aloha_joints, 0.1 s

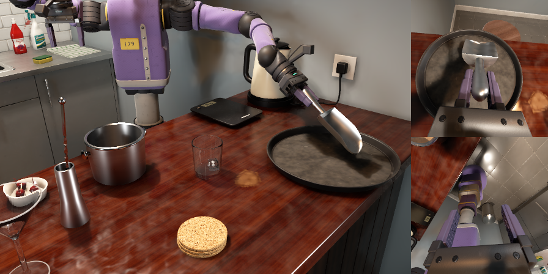R joints 122 43 -94 97 -66 103 -124, 341 -141 1262, 0 0 -100, 0 -100 0, 68. L joints 68 77 -80 77 31 -42 -106, 432 522 1110, 63 57 -53, 67 -74 -1, 21. Torso joints 505. Camera 1366 245 1466, -90 -1 -44, 0 100 -2
[1.186, 1.347, -1.390, 1.337, 0.533, -0.731, -1.855, 0.32, 2.123, 0.747, -1.649, 1.687, -1.156, 1.797, -2.169, 1.00, 0.505]

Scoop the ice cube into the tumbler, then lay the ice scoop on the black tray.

[1.091, 1.239, -1.402, 1.105, 0.425, -0.579, -1.736, 0.00, 2.123, 0.747, -1.649, 1.686, -1.156, 1.798, -2.170, 1.00, 0.505]
